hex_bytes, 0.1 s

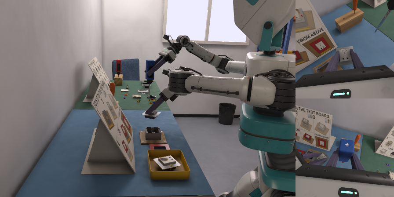R 13 235 1365, -71 68 -19, -26 0 97, 42. L 34 404 1218, -60 76 25, 38 -1 93, 44. Base. Camera 507, 1 27 96, 100 -4 0

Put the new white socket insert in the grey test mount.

800800800800800800C077BB71F7C589281073EBB5800800800
